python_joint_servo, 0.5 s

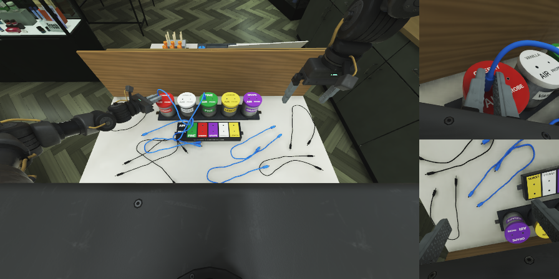R joints -37 144 39 126 -55 25 169, 432 -301 371, 0 0 -100, 0 100 0, 110. L joints 54 53 -93 86 13 2 -110, 658 276 146, 75 -58 -31, -60 -80 1, 12. Torso joints 832. Base. Head 0 63. Camera 114 0 707, 46 0 -89, 0 -100 0
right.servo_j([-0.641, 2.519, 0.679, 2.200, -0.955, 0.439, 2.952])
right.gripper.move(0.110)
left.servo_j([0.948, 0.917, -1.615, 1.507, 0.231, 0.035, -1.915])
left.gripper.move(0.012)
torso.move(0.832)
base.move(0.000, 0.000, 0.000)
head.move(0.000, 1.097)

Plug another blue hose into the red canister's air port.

left.servo_j([0.947, 0.916, -1.615, 1.506, 0.231, 0.036, -1.915])
left.gripper.move(0.028)
